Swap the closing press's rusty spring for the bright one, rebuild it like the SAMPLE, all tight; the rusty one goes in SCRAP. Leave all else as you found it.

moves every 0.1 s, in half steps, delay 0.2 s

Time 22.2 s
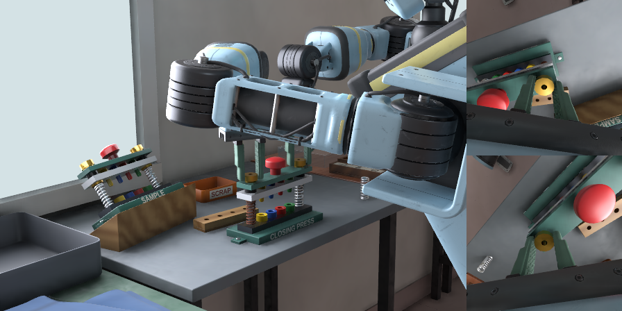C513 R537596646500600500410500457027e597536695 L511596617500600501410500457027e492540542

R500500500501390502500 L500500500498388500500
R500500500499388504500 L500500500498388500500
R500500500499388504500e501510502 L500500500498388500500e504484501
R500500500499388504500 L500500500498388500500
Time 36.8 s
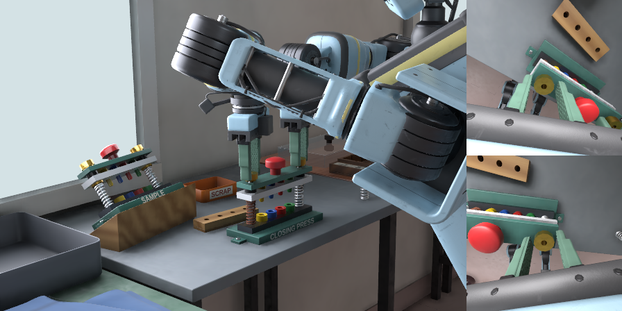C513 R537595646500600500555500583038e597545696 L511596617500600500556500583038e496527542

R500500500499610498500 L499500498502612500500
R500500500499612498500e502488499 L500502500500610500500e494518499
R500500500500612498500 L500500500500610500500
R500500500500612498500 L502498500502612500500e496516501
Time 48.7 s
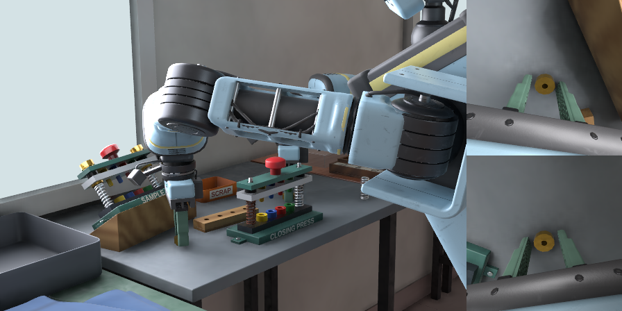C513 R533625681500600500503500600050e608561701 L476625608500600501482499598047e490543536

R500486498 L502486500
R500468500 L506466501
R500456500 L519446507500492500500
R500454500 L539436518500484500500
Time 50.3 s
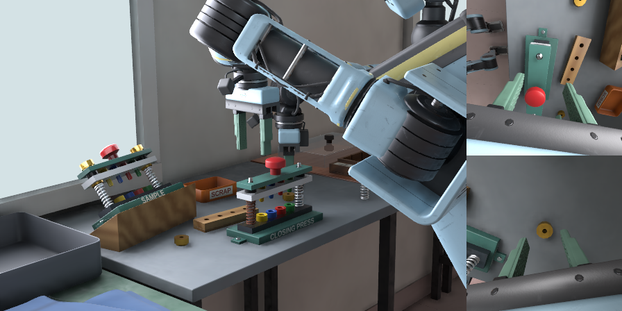C513 R533615681500600500503500600050e608558701 L514584625500600500433500574062e504515549

L501584502e493532519
L498570500500500500500
L500554500
L502544500
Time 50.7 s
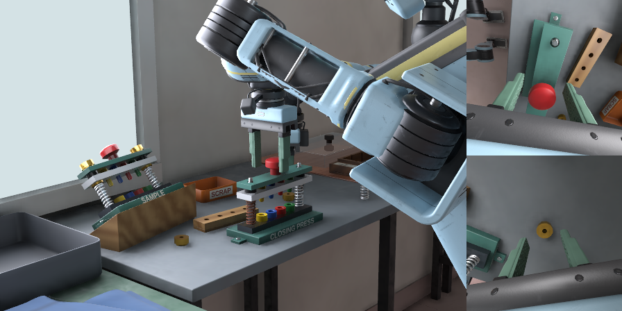C513 R533615681500600500503500600050e608558701 L521597628500600500427500568062e506519555

L500526500
hold
hold
hold
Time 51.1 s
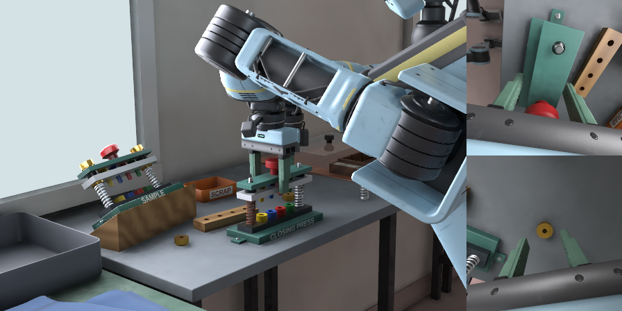C513 R533615681500600500503500600050e608557701 L521606628500600500427500568062e505523557

hold
R500500500500500500494 L498500500500500500460
L498500500500500500460
L500500500500500500460
L500500500500500500460
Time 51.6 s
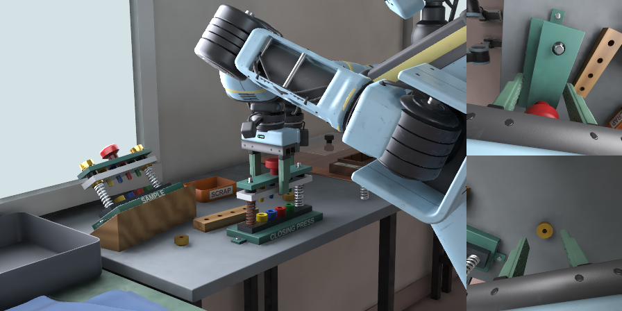C513 R533615681500600500503500600049e608557701 L521606628500600500427500568061e505523557

L502500500500500500490
L502500500500500500490
L500496500500500500490
L500482502
L500464502
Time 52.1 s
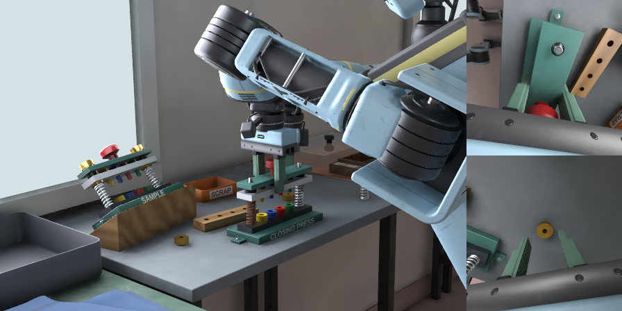C513 R533615681500600500503500600044e608557701 L521606628500600501427500568040e505523557

L500444502
L500432500
L499430498e506468483
R500494498 L489440487e502470476
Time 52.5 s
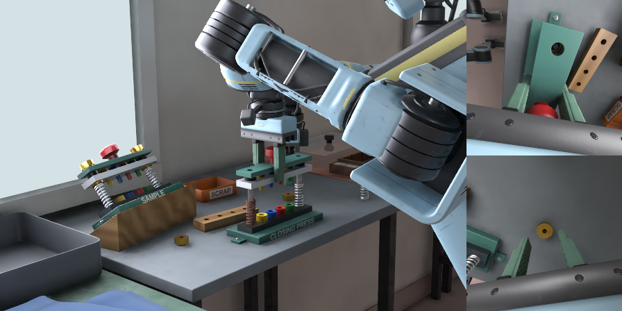C513 R533615681500600500503500600044e608557701 L520596628500600500427500568040e505519555

R499472496 L467458465e486478456
R492452482500504502500 L450476443e474488438
R481448452501512506500 L438488432e468494427
R473452426500518508500 L437496429500500498500e470500429
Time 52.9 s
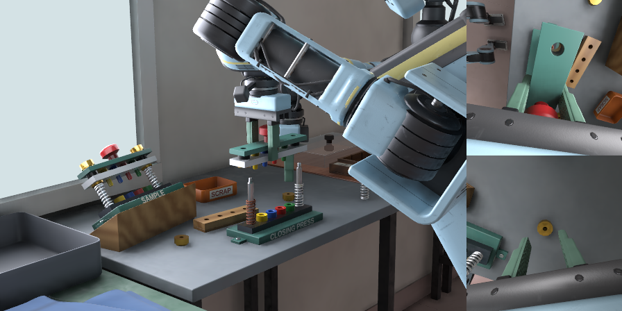C513 R533611680500600500503500600044e608556701 L516588623499600500427500568040e505515550

R468458410500520510500 L436496431e473502426
R466462403502522511500 L436496431e476504427
R464464401502522511500 L436496431e480506427
R464462401502522511500 L437496429e484508428
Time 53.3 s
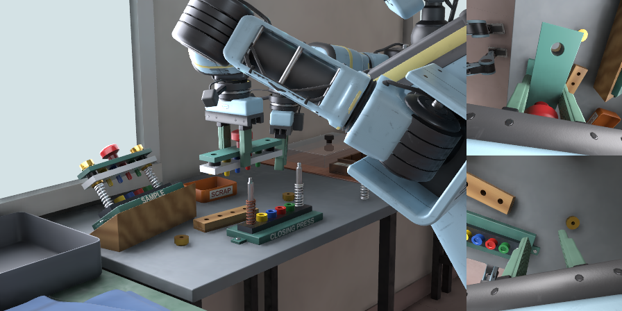C513 R527601664493600501517500599044e602552699 L502587608500600500427500568040e498515534

R466464403502522511500 L437498429e478526427
R466464403504522511500 L436496431e480532427
R466462403504524511500 L436498431e488526431
R468464404502524509500 L439498436e496514439
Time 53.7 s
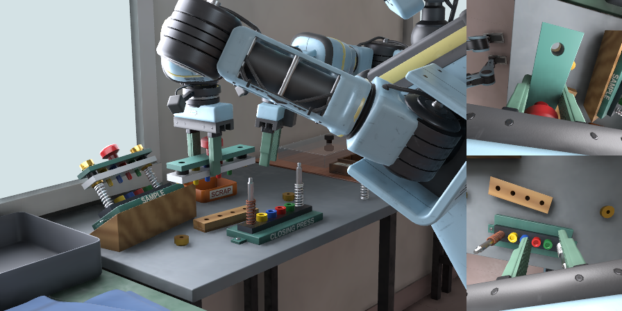C513 R519592640484599506535500594044e584546689 L486587591500600500427500568040e493520514

R469464408504522509500 L451496447
R472474419504518509500 L468496463
R483498449503512505500 L486496482
R493518480 L497494497502500500500
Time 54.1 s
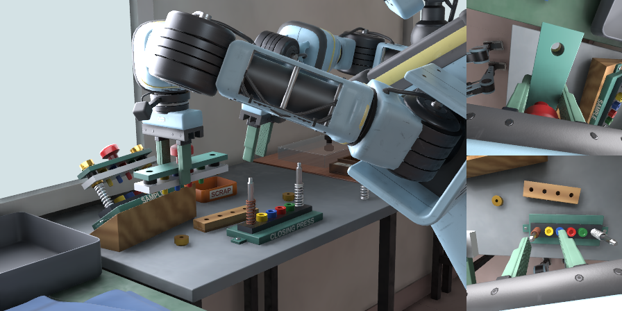C513 R512586622479597512548500588044e573541678 L476587580500600500427500568040e492522505

R499516496
R500506500500500502500
hold
hold
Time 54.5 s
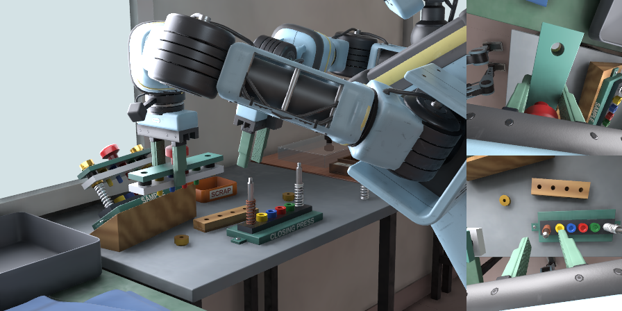C513 R511588618478597513552500586044e569541672 L475587579500600500427500568040e492523503

hold
R502520500
R502544500
R500564500
R500572500
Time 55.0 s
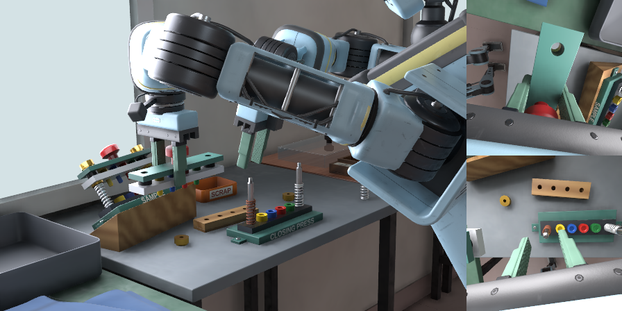C513 R511589618477597513551500586044e569542673 L475587579500600500427500568040e492523503

R502570500
R502558500
R500546500
R500536498
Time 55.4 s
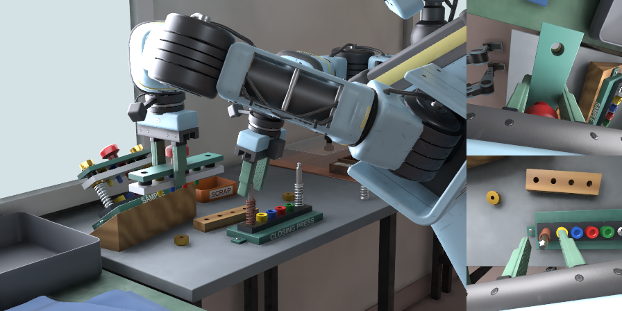C513 R511605618478597513551500586044e568552673 L475587579500600500427500568040e492523503

R500522498
hold
hold
hold
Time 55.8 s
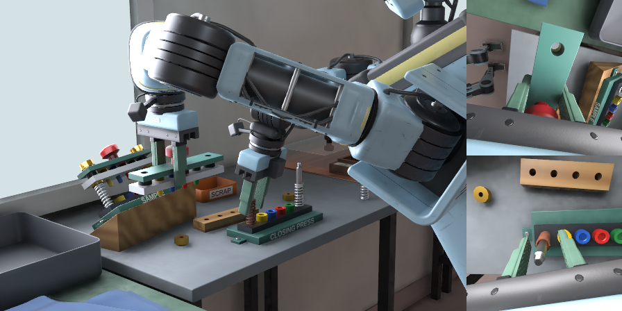C513 R511612618478597513551500586044e568555673 L475587579500600500427500568040e492523503

hold
R502498500500500500460
R502498500500500500460 L500496500
R500500500500500500461
R500500500
hold
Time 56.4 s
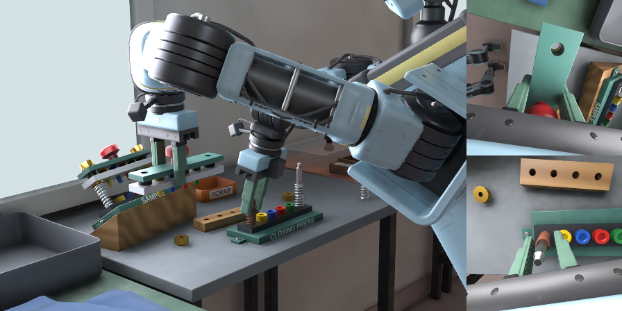C513 R511612618477597513551500586019e568554673 L475587579500600500427500568040e492523503

hold
R500496500
R500478500
R500454500
R502434500e502460500
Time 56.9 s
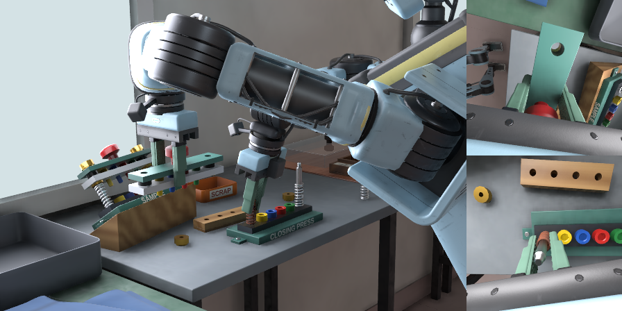C513 R510610618478597513551500586018e568553673 L475587579500600500427500568040e492523503

R501424502e502452499
R500418502
R499420504
R496426518
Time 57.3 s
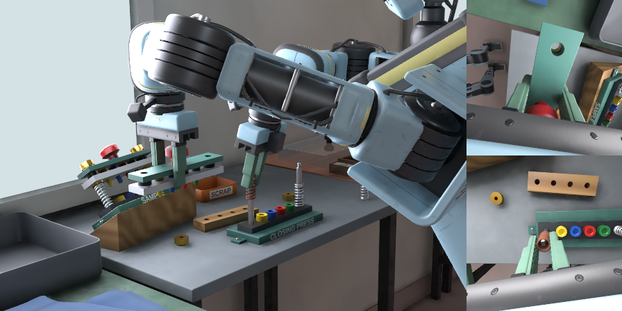C513 R511597618478597513551500586018e568547673 L475587579500600500427500568040e492523503

R489438536
R479470563
R471504586
R468524597
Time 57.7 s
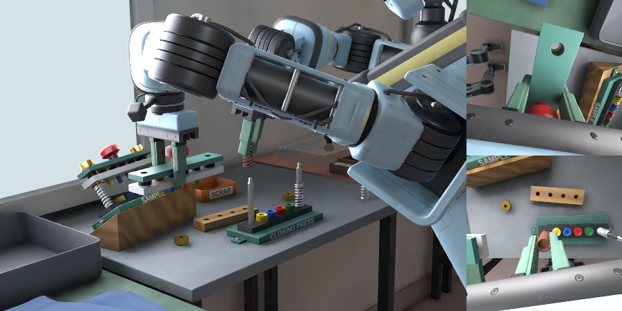C513 R508582625478597513551500586018e572539676 L475587579500600500427500568040e492523503

R468528597
R468526597
R468526597
R468524597
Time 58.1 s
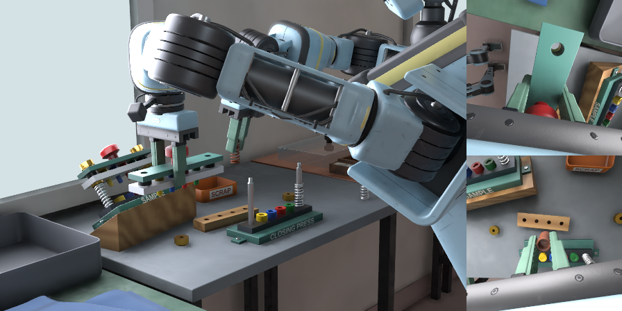C513 R502586644478597513551500586018e576542681 L475587579500600500427500568040e492523503

R469526595
R468526597
R468524597
R469524595
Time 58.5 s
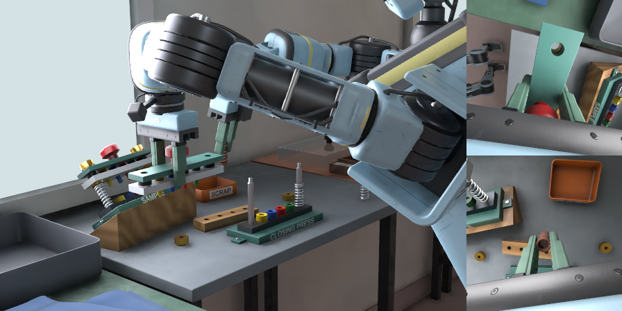C513 R494593667478597512551501586018e579548685 L475587579500600500427500568040e492523503

R469526593
R474532582
R478540567
R487542538
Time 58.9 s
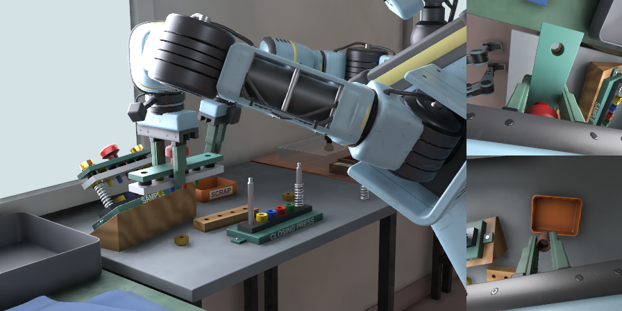C513 R488597685478597512551501586018e577550683 L475587579500600500427500568040e492523503

R495540511
R499524498
hold
hold
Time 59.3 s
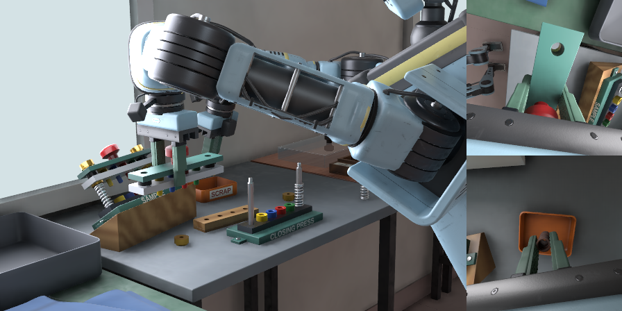C513 R485606692478597513551501586018e575555681 L475587579500600500427500568040e492523503

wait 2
R502518500
R502536500
R500546500502500500500
R500544500
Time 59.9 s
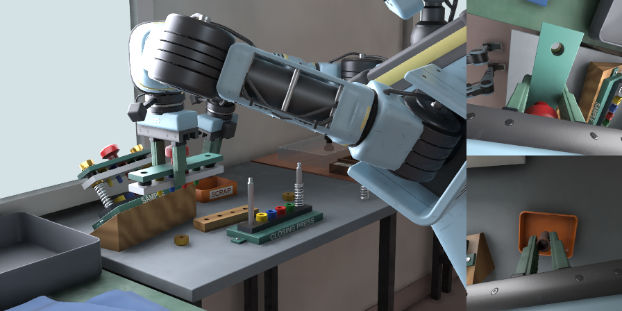C513 R485608692478597512551501586018e575556681 L475587579500600500427500568040e492523503

R500536498
R502522499
R502512499
hold
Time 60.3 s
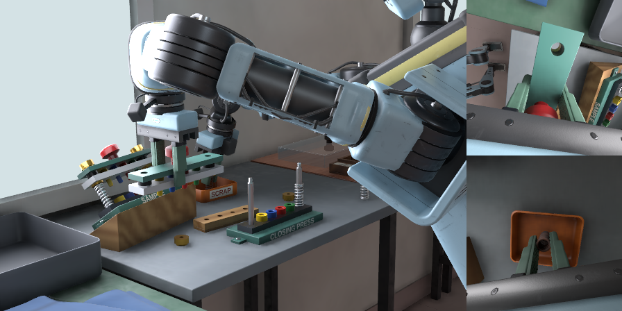C513 R485617692477596514551500586019e575560681 L475587579500600500427500568040e492523503

L500498500500500498500
hold
hold
R500500500500500500500
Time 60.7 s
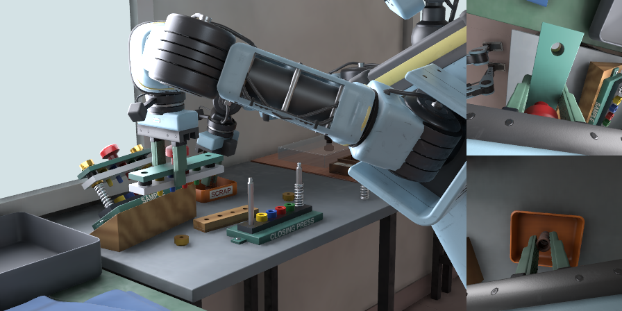C513 R485617692477596514551500586018e575561681 L475587579500600500427500568040e492523503

hold
hold
hold
R500500500500500500526
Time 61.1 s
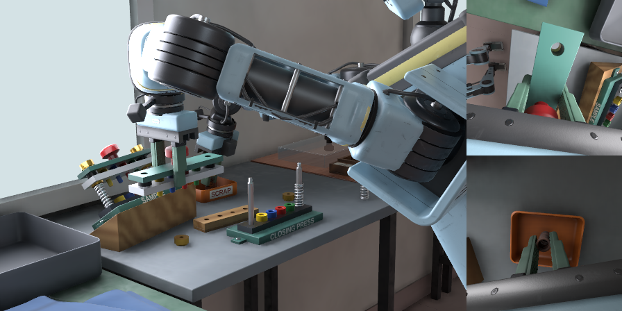C513 R485617692477596514551500586018e575560681 L475588579500600500427500568040e492523503

hold
hold
hold
hold
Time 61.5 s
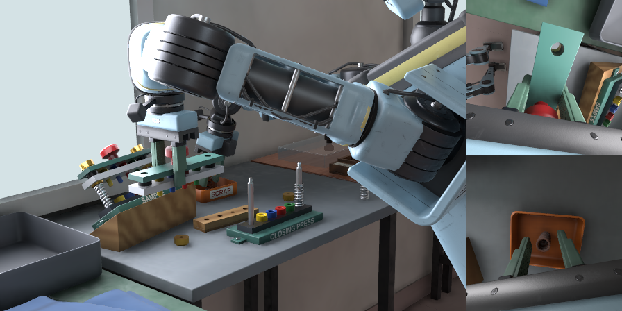C513 R485617692477596514551500586044e575561681 L475587579500600500427500568040e492523503

R502488500498500500500
R502470499
R508452500
R517440498499500498500
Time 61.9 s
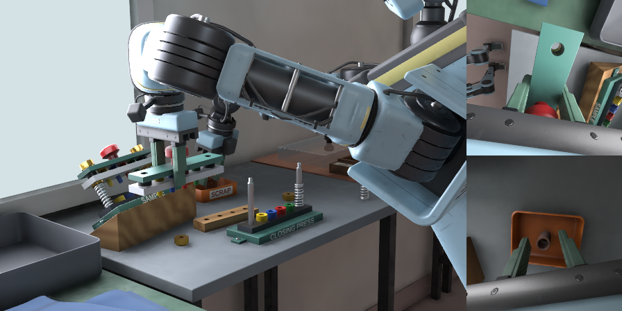C513 R485615692477596513551500586044e575560681 L475587579500600500427500568040e492523503

R544446496497500495500
R576464491497500495500
R597482490496500493500
R606490488496500493500 L501494502
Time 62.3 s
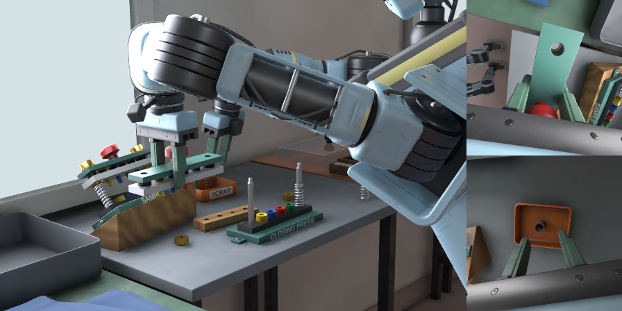C513 R492604691479597512551500586044e579555685 L474588578501600500427500568040e492523503

R606494486496500493500
R608494487494500492500
R608496487494500490500
R610496487494500490500
